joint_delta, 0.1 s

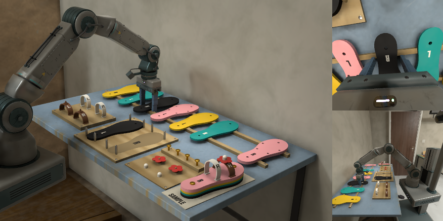R joints 10 41 0 81 0 57 5, 646 -104 24, 0 0 -100, 26 97 0, 71. Torso joints 394. Base. Camera -775 -1236 719, 75 55 -37, 60 -80 3

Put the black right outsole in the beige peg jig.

R501500501500499500496477
